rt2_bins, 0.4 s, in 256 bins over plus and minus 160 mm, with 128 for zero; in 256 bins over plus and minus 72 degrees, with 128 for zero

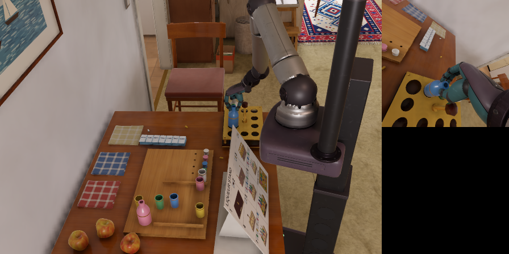R 384 -326 155, 0 0 -100, 100 3 0, 15, tips 15 31 124, 24 62 125, 6 61 125, -10 43 56, -22 42 51. Base. Camera -72 1106 1200, 34 -72 -61, -92 -38 -7

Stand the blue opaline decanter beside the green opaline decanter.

0 128 128 121 128 128 128 253 128 128 128 128 128 128 128 128 128 128 128 128 128 128 128 128 128 128
